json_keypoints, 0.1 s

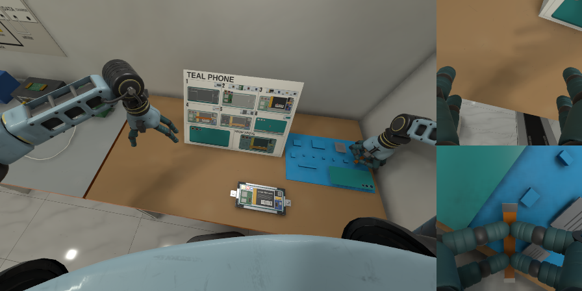R 372 -613 24, 0 0 -100, 92 39 0, 0, tips 19 -7 110, 19 8 110, -19 8 109, -19 -8 109. L 462 159 189, 0 0 -100, 0 -100 0, 112, tips 19 66 131, 19 -66 131, -19 -66 131, -19 66 131. Base. Camera 121 -10 665, 51 -6 -86, -11 -99 0
{"right": {"points": [372.2, -613.3, 144.1, 362.9, -616.9, 24.1, 381.3, -609.0, 24.1], "thumb": [18.5, -7.2, 109.6], "index": [18.6, 8.1, 109.6], "middle": [-18.6, 8.0, 109.3], "ring": [-18.6, -7.7, 109.2]}, "left": {"points": [461.2, 159.2, 308.7, 461.5, 93.5, 188.6, 461.6, 225.2, 188.8], "thumb": [18.6, 66.1, 131.0], "index": [18.6, -66.1, 131.0], "middle": [-18.6, -66.1, 131.0], "ring": [-18.6, 66.1, 131.0]}, "base": [0.0, 0.0, 0.000]}

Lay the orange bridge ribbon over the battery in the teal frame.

{"right": {"points": [372.0, -608.3, 157.8, 362.5, -611.7, 37.8, 381.1, -603.9, 37.8], "thumb": [18.5, -4.7, 107.9], "index": [18.6, 4.1, 106.9], "middle": [-18.6, 4.9, 106.8], "ring": [-18.6, -4.7, 106.9]}, "left": {"points": [461.1, 159.4, 308.7, 461.4, 93.6, 188.6, 461.5, 225.3, 188.8]}, "base": [-0.3, -0.2, 0.000]}
